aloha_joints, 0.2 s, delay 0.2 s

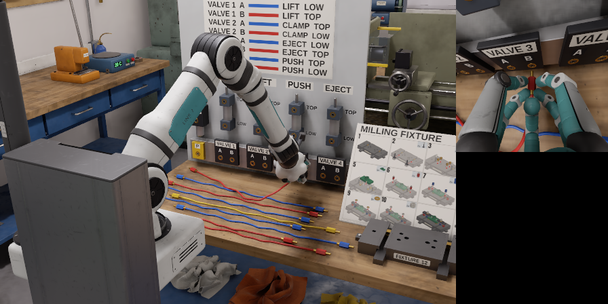R joints 14 44 101 118 20 24, 762 -89 67, 72 15 -68, -56 -46 -69, 21, tips 0 -25 147, 23 -7 147, 6 8 145, 12 -17 93, -10 -4 145. Torso joints 716. Base. Camera -719 -664 799, 81 45 -38, 47 -88 -3
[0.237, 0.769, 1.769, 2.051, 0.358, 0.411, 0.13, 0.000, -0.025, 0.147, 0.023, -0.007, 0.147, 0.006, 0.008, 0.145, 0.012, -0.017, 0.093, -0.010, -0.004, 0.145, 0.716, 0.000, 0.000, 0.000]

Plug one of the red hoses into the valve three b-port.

[0.232, 0.790, 1.726, 2.004, 0.345, 0.465, 0.04, 0.000, -0.025, 0.147, 0.023, -0.008, 0.146, -0.002, 0.001, 0.138, 0.012, -0.017, 0.094, 0.000, 0.002, 0.138, 0.716, 0.000, 0.000, 0.000]
